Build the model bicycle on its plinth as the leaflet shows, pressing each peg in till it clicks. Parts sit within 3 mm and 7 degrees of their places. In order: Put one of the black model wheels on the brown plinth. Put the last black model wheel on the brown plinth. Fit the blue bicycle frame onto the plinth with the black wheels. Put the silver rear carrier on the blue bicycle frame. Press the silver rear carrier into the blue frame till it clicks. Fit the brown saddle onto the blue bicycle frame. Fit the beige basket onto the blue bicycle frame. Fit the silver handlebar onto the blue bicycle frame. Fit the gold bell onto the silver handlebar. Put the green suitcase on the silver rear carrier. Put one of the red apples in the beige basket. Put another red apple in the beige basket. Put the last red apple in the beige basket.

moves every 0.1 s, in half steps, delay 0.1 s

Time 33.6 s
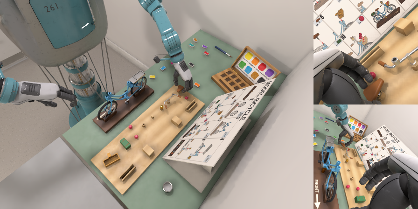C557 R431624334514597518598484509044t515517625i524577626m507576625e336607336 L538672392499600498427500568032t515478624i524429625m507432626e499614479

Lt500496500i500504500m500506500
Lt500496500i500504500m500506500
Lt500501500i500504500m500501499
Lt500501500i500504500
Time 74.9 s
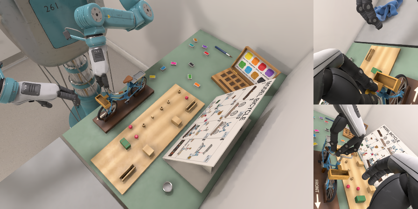C557 R431624335514597519598485509074t515502624i524591626m507591625e337608337 L457632363500600502467498595004t514466624i524450626m506444625e489612440

hold
R516516496498496500500t500506500i500495500m500494500 Lt503491498i499502500m500503499
R535534492496490502500t500512500i500489500m500489500 L500500500t500499500i500499500m500501500
R553548489493482505500t500513500i500489500m500488500 Lt500501500i500499500m500499500
R563558486489476507500t500504500i500499500m500499500 Lt500502499i500499500m500499499
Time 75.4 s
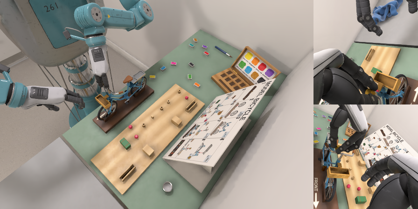C557 R436629333511598517598486514059t515509624i524583626m507584625e341609336 L457632363500600502467498595007t514467625i525448626m506443625e489612440

R567560486487472508500t500511499i499496499m500496499 Lt500502499i499499500m500498499
R565556486487470508500t500502500i500497500m500497500 L500498500t501503500i500498501m500497500
R561554488487470510500t500505500i500496500 L500478502t501507500i499488500m500490500
R559554489485470508500t501512498i500492499m500492499 L505456505498502500500t501512500i500479498m500486500e519476488
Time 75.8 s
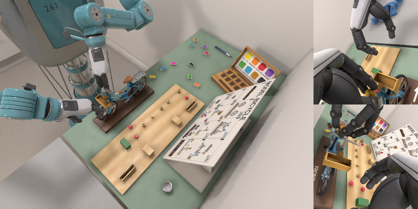C557 R449641330502599510593494536046t515517624i524579625m507579625e358612333 L457631363500600502467498594012t514470624i524446627m506440625e489612440

R559554489485470508500t500499500i500499500m500500501 L521454524496506502500t501515500i500479498m500483500e538476511
R561554488487472508500i500501500m500501500 L544464547497510504500t501510500i500484499m501489501
R563556488487472508500 L561478567495514505500t500504500i500493500
R565560488485472508500 L570490578493516507500
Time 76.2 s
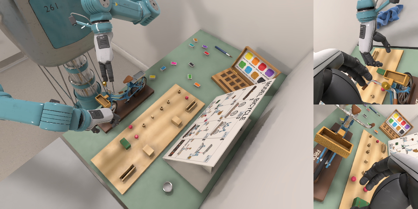C557 R462653327495600500583504555044t515518624i524577625m507577625e377611332 L464623370498600499472500596046t515484624i524424625m506423625e495608444

R565564486487474508500 L575500581491520509500t500499500
R559564487491480505500 L577504581489522509500
R545552490494490503500 L575506581489522509500
R527538493496496500500 L575508581491522509500
